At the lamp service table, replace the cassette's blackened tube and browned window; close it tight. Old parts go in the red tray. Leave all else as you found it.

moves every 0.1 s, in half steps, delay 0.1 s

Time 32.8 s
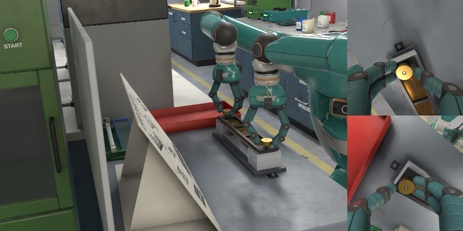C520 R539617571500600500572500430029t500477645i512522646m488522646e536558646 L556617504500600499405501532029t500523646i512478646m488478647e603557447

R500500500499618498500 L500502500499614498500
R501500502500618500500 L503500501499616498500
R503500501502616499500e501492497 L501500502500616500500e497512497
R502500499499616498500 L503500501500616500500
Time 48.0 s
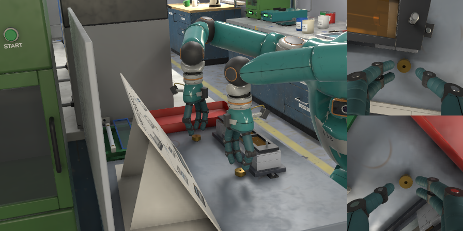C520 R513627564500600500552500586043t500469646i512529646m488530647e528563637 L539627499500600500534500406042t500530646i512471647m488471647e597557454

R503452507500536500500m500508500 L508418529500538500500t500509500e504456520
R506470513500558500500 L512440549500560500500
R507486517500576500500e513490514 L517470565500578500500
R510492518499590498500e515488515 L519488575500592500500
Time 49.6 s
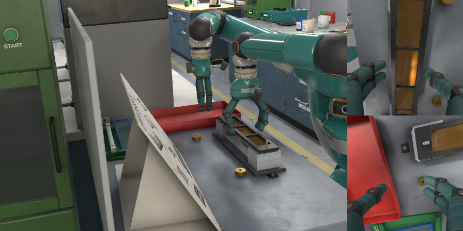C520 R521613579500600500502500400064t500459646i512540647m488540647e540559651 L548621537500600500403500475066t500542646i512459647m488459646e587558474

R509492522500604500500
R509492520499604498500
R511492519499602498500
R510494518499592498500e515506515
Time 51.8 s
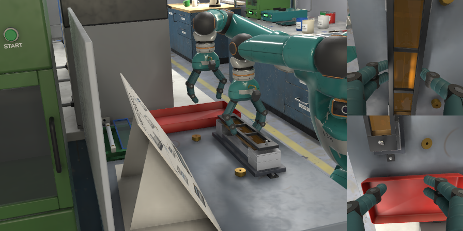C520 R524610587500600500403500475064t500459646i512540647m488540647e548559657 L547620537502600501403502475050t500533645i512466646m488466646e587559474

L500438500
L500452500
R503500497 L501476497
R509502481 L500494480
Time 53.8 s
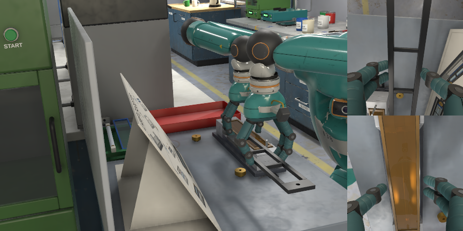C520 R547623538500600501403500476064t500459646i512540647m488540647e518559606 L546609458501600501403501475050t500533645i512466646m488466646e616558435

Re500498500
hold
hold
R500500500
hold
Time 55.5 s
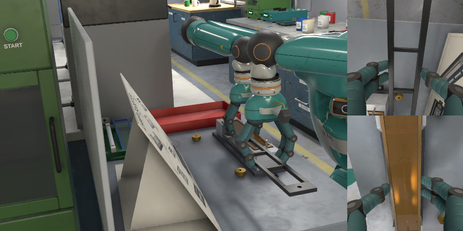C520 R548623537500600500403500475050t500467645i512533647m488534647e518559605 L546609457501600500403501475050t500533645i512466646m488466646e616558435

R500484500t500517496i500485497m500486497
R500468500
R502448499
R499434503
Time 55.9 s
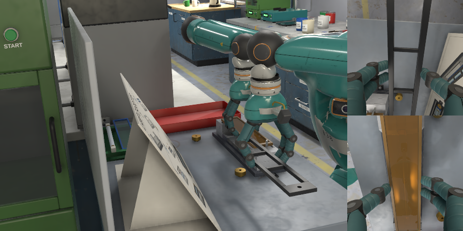C520 R548620537500600500403500475049t500468645i512533647m488533646e518557605 L546609457501600500403501475050t500533645i512466646m488466646e616558435

R492424521500510500500
R481428543500524500500
R468462568500540500500
R456500586500550500500
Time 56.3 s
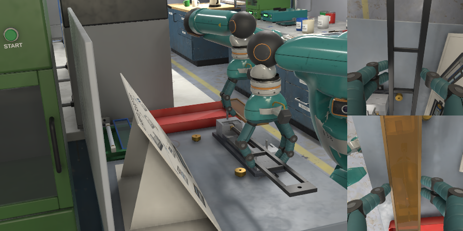C520 R546605541500600500401500483049t500467645i512533647m488533646e521552612 L546609457501600500403501475050t500533645i512466646m488466646e616558435

R448522603500558500500
R443526611500564500500
R443526616500568500500
R445524615500568500500
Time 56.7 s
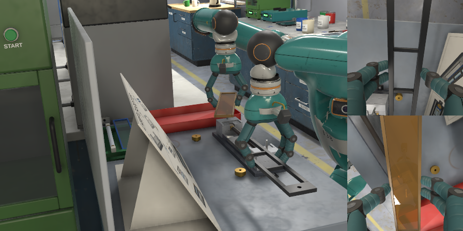C520 R535607562500600500403500525049t500467645i512533647m488533646e530556637 L546609457501600500403501475050t500533645i512466646m488466646e616558435

R444524613500566500500
R442526614500566500500e584516579
R443540616502568499500e580516566
R444550613500566500500e571514548
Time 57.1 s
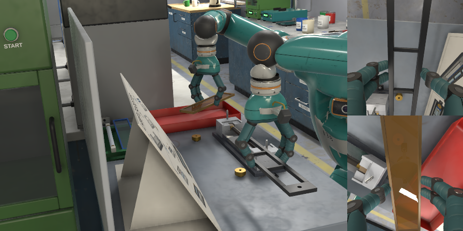C520 R524613587500600499427500568049t500467645i512533647m488533646e548559658 L546609457501600500403501475050t500533645i512466646m488466646e616558435

R450548602502560499500
R456536586501550502500
R467524564501538502500 L500500500
R478514544501526502500
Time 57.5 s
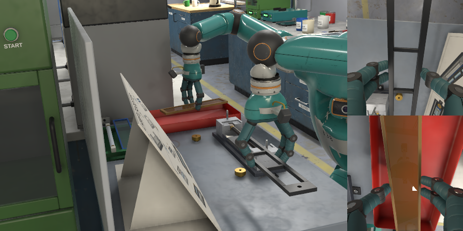C520 R513623609500600499463501593049t500467645i512533647m488533646e561561666 L546609457501600500403501475050t500533645i512466646m488466646e616558435

R490508522
R498502505500504500500
hold
hold
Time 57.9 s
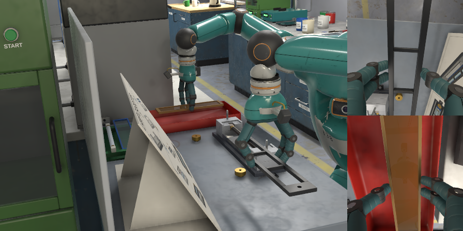C520 R510625615500600499475501597049t500467645i512533647m488533646e564560667 L546609457501600500403501474050t500533645i512466646m488466646e616558435

R506510498503498501500
R508522494
R507530495
R502530499
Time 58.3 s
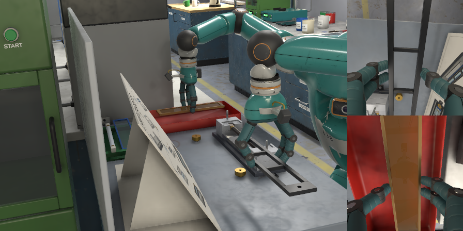C520 R511627614499600501475499597049t500467645i512533647m488533646e563560667 L546609457501600500403501475050t500533645i512466646m488466646e616558435

R501526502
R500518500
R500512500
R500508500
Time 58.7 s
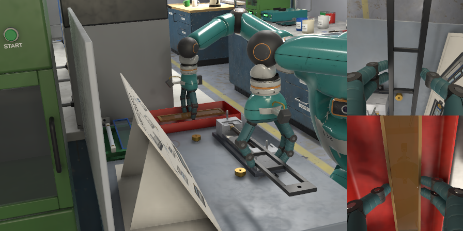C520 R511633614499600501474499597049t500467645i512533647m488533646e563560667 L546609457501600500403501475050t500533645i512466646m488466646e616558435

hold
hold
hold
R500500500500502500500t500508499i500493499m500493499
Rt500501500i500499500m500499500
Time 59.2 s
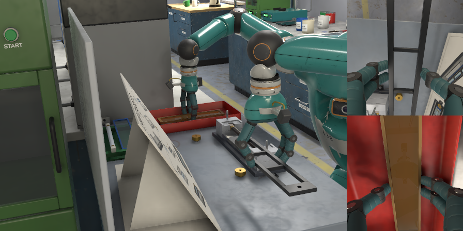C520 R511634614499600500474499597049t500467645i512533647m488533646e562559667 L546609457501600500403501475050t500533645i512466646m488466646e616558435

Rt500499500i500502500m500502500
R500496500t500498500i500503500m500503500e502508504
R500484500t500497500i500504500m500504500
R500468500t500495500i500504500m500504500
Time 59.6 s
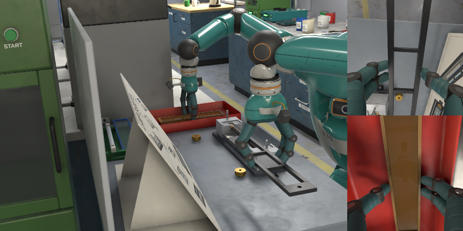C520 R511634614499600501475499597053t500465646i512535647m488535647e562560667 L546609457501600500403501475050t500533645i512466646m488466646e616558435

R502456499
R502452499t500497500
R500468500
hold
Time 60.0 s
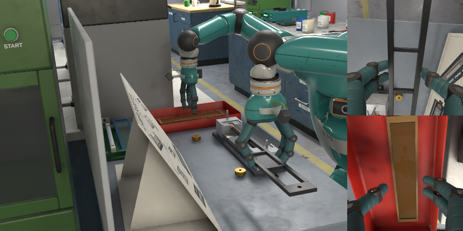C520 R511626614499600500475499597060t500461646i512538647m488538647e564560667 L546609457501600500403501475050t500533645i512466646m488466646e616558435

hold
hold
R509484481500488500500t500508500i500492500m500492500
R521468458500474500500t500512500i500488500m500488500
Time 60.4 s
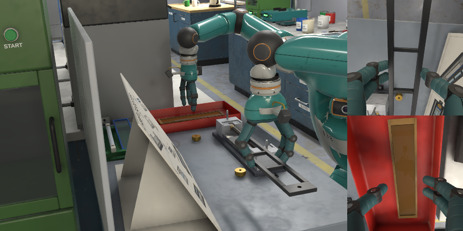C520 R511624614499600500475499597061t500460646i512538647m488539647e564560667 L546609457501600500403501475050t500533645i512466646m488466646e616558435

R534452431500460500500t500512500i500488500m500488500
R543446412500450500500t500512500i500487500m500488500 L500498500501500502500
R550458398502440499500t500503499i500498499m500498499
R554476392501434497500t500508498i500494499m500494499
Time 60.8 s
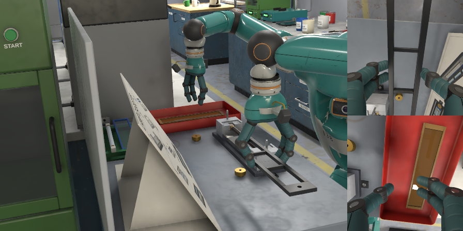C520 R518615601499600500450499587036t500473646i512526647m488527647e557560664 L546609457501600500403501475050t500533645i512466646m488466646e616558435

R556486387499432498500t500501500i500499500m500499500 L500500500
R555488385499434498500t500507499i500494499m500495499
R556486387499434498500t500501501i500498500m500498500e415486404
R556486387499432498500t500503500i500497500m500497500e423480392
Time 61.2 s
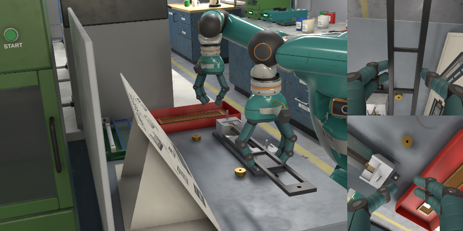C520 R529611577499600501415499553027t500478645i512522646m488523646e540558650 L546609457500600500403500475050t500533645i512466646m488466646e616558435

R556486387500432500500t500508498i500493499m500493499e431478380
R554494388500434500500t500501500i500499500m500500501e440484371
R550522398499440498500t500497501m500500501e453496381
R544554414499450498500i500503501
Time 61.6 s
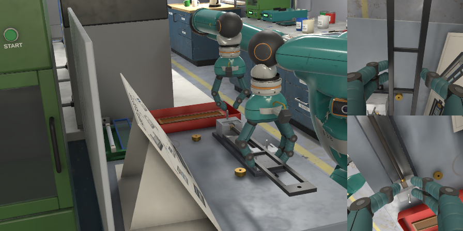C520 R541608553499600501400499505016t500484644i512517646m488518646e524554625 L546609457500600500403500475050t500533645i512466646m488466646e617558435

R531568436497464499500
R519566459497474499500t500499500
R509552481
R502538495
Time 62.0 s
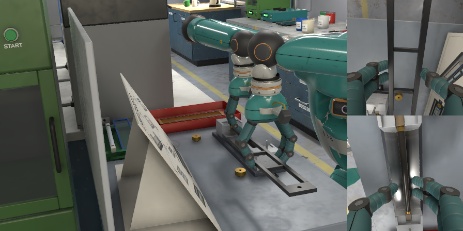C520 R548621538500600501403500476024t500479646i512520647m488520647e518558606 L546609457500600500403500475050t500533645i512466646m488466646e617558435

R500524500
R500516500500500500500
R500508500
hold
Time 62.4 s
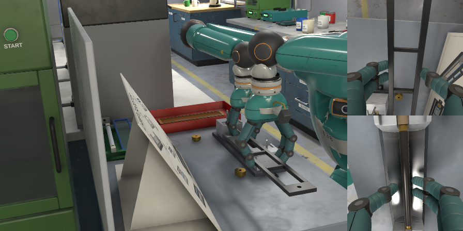C520 R548627537500600501403500474024t500479645i512520647m488520647e517561604 L546609457500600500403500475050t500533645i512466646m488466646e617558435

hold
hold
R496500502t500505500i500495500m500495500
R494500502498502501500
Ri500495500m500494500
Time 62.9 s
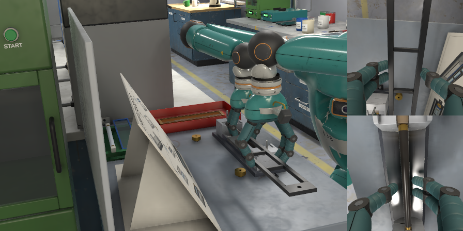C520 R548627537500600501403500474022t500480645i512519647m488519647e517561605 L546609457500600500403500475050t500533645i512466646m488466646e617558435

R501500502500500500500t500505500i500495500m500494500
Rt500505500i500495500m500494500
Ri500495500m500494500
Rt500501499i500499499m500498499
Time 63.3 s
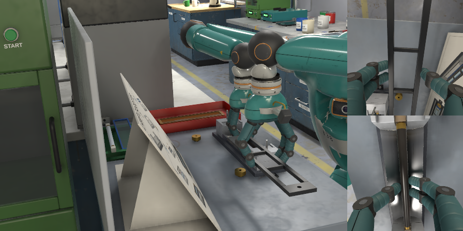C520 R548627538500600500403500475011t500485646i512513647m488513647e517561605 L546609457500600500403500475050t500533645i512466646m488466646e617558435

R500500500t500506497i500495497m500495497
Rt500511495i500492496m500491495
R500498500t500513494i500490496m500489495
R500484500
R500466500t500512495m500490496
R500448500
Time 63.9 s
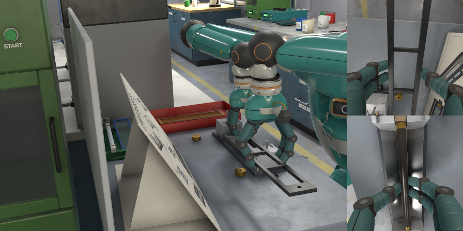C520 R548626538500600500403500475008t500487645i512512646m488512646e517561605 L546609457500600500403500475050t500533645i512466646m488466646e617558435

R499434503500502500500
R492424517501512502500e516462522
R484424533501524502500e520462546
R472456556502538499500
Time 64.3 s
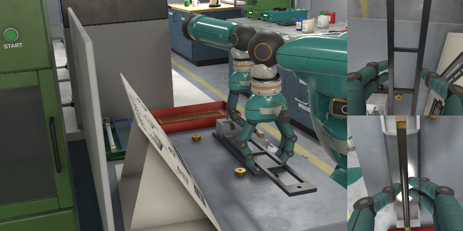C520 R547613539499600500402499478008t500487645i512512646m488512646e519555608 L546609457500600501403500475050t500533645i512466646m488466646e617558435

R462492573502550499500
R454512585503560501500
R452514590503564501500
R451514593501566502500
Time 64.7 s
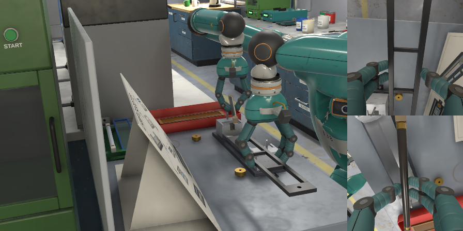C520 R539608553499600501401499513008t500487645i512512646m488512646e525554626 L546609457500600501403500475050t500533645i512466646m488466646e617558435

R449514594501568502500
R449514594503568501500
R448518592503566503500
R448534592502566504500
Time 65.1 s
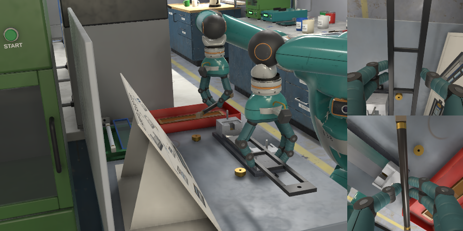C520 R529611573500600502419498559008t500487645i512512646m488512646e536557646 L546609457500600501403500475050t500533645i512466646m488466646e617558435

R450552591502566504500
R456550584502560504500
R463538570502550504500e540508533
R472524551501538502500
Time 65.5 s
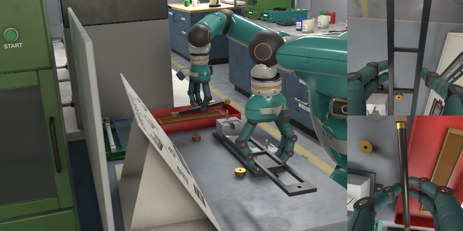C520 R518620593499600504456496590008t500487645i512512646m488512646e549559659 L546609457500600501403500475050t500533645i512466646m488466646e617558435

R482516534501526502500
R491508519
hold
hold
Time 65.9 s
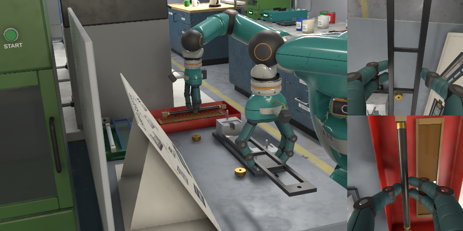C520 R514624601499600505475495597008t500487645i512512646m488512646e554560662 L546609457500600500403500475050t500533645i512466646m488466646e617558435

hold
R498512494
R494524492498498501500
R495530493
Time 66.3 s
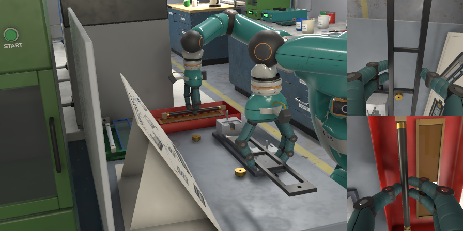C520 R514626601499600505475495597008t500487645i512512646m488512646e553560662 L546609457500600500403500475050t500533645i512466646m488466646e617558435

R497532499
R500526500
R500518500
R500512500
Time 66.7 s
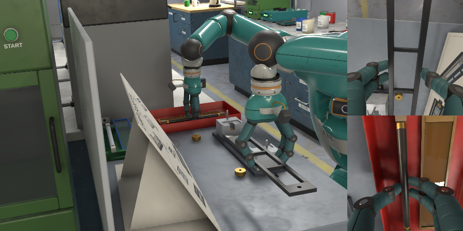C520 R513632600498600504474496596008t500487645i512512646m488512646e552560661 L546609457500600500403500475050t500533645i512466646m488466646e617558435

R500510500
hold
hold
hold
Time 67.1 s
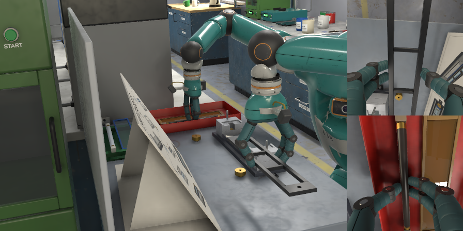C520 R513634600498600504474496596008t500487645i512512646m488512646e551560661 L546609457500600500403500475050t500533645i512466646m488466646e617558435

Rt500506498i500495499m500495499
Rt500501500i500499500m500499500
Rt500498500i500501500m500501500
R500496500t500497500i500503500m500503500
R500484500t500496499i500504499m500504499
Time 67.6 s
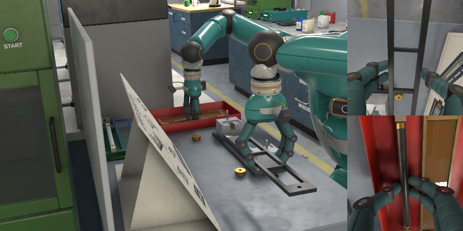C520 R513634600498600504474496596012t500485645i512513647m488513647e551560661 L546609457500600500403500475050t500533645i512466646m488466646e617558435

R500470500t500496500i500505500m500506500
R502460499
R497458499500498500500i500503500m500503500
R481472491499488503500t500499500i500502500
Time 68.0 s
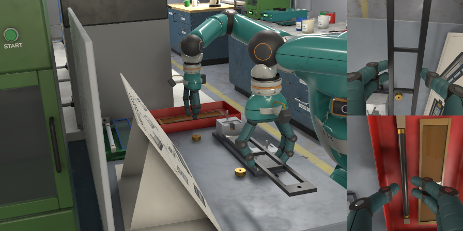C520 R513627600498600504474496596021t500481645i512518646m488519647e552560661 L546609457500600500403500475050t500533645i512466646m488466646e617558435

R458488479499474503500
R430496465500456504500t500499500
R409496454501442508500
R395494447502430510500
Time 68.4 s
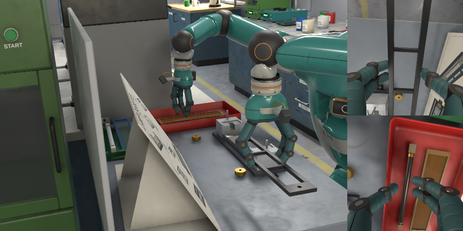C520 R502624595495600503452495587022t500480645i512519646m488519647e547559657 L546609457500600500403500474050t500533645i512466646m488466646e617558435

R386492442502424510500
R381492440503422512500
R381494440504424514500e440506421
R381494440506424515500e447504418
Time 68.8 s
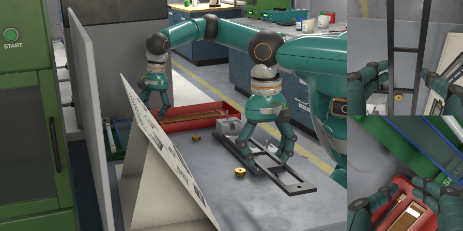C520 R477623582488599499413490549023t500480645i512519646m488519647e533561643 L546609457500600500403500475050t500533645i512466646m488466646e617558435

R383490441507424517500
R393492448509430516500
R407494455508440514500
R431498466507456510500
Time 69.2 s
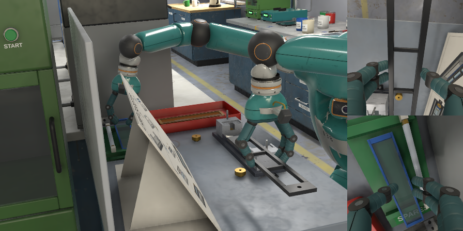C520 R453621571480598496402480498023t500480645i512519646m488519647e522563625 L546609457500600500403500475050t500533645i512466646m488466646e617558435

R456498478506472508500
R478498490502486506500
R492498497
hold
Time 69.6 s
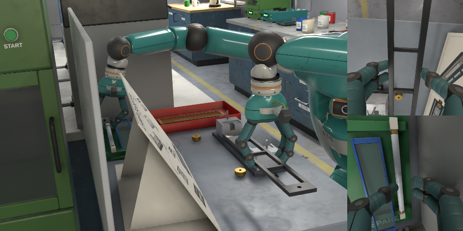C520 R445621566477597495405476480023t500480645i512519646m488519647e518565615 L546609457500600500403500475050t500533645i512466646m488466646e617558435

hold
R505500487500500500500
R511498469
R516498452
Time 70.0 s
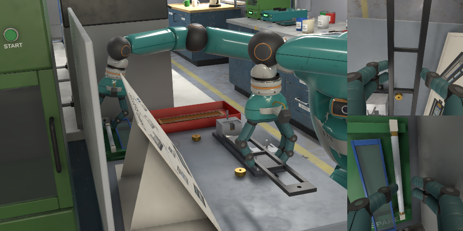C520 R445621565476597495405476480023t500480645i512519646m488519647e518566615 L546609457500600500403500475050t500533645i512466646m488466646e617558435

R519498444e497492473
R517498454
R513498468500498500500
R505500487
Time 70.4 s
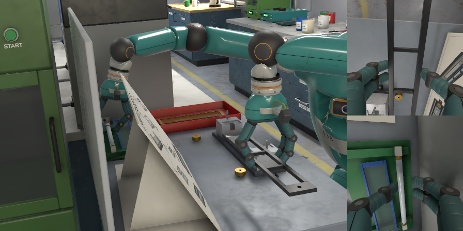C520 R449620554476597495405476480023t500480645i512519646m488519647e517564609 L546609457500600500403500474050t500533645i512466646m488466646e617558435

R502500495
hold
hold
R500506511
R501514523
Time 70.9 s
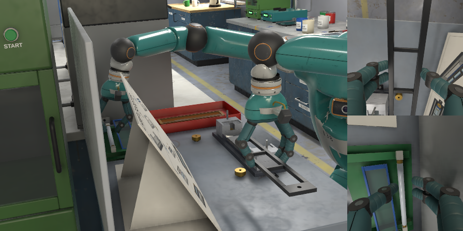C520 R449620553476597495405476479023t500480645i512519646m488519647e517565609 L546609457500600500403500475050t500533645i512466646m488466646e617558435

R498520536
R493522540
R492524538
R491524534500502500500
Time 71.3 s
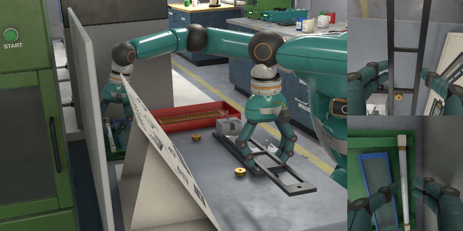C520 R449625561476597495405476479023t500480645i512519646m488519647e518566614 L546609457500600501403500475050t500533645i512466646m488466646e617558435

R490524526
R491520519
R494516511
R495512504
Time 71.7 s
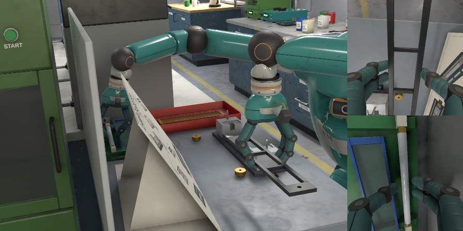C520 R447629566476597495405476480023t500480645i512519646m488519647e518568617 L546609457500600501403500475050t500533645i512466646m488466646e617558435

hold
R500504500 Lt500473492
Rt500499501
hold
Rt500502501i500496500m500496500
R501504502t500504500m500495500
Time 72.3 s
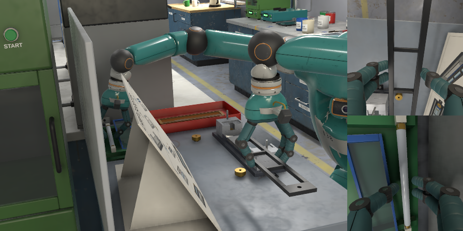C520 R446630566476597495405476480021t500481645i512519646m488519647e518568617 L546609457500600500403500475050t500533645i512466646m488466646e617558435

Rt500505500i500495500
R500502500500498500500t500505500i500495500m500495500
R500500500t500504500i500495500m500495500
Rt500499500i500495500m500498500
